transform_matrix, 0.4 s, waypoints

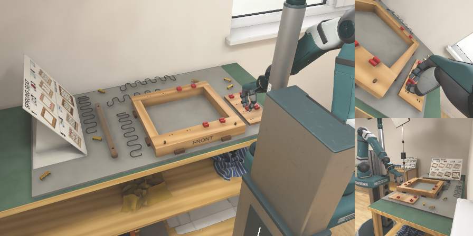R 50 440 104, -1 0 -100, 2 100 0, 16, tips 15 31 124, 21 62 125, 4 62 125. Base. Camera -582 -416 830, 28 74 -61, 93 -36 -1
matrix: -1.000 0.015 -0.006 0.050 0.015 1.000 0.000 0.440 0.006 0.000 -1.000 0.104; gripper: 0.016; thumb: 0.015 0.031 0.124; index: 0.021 0.062 0.125; middle: 0.004 0.062 0.125
base: 0.000 0.000 0.000

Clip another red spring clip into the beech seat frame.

matrix: -1.000 0.014 -0.006 0.049 0.014 1.000 0.000 0.440 0.006 0.000 -1.000 0.104; gripper: 0.001; thumb: 0.016 0.041 0.122; index: 0.021 0.056 0.123; middle: 0.004 0.058 0.124
base: -0.099 0.000 0.003
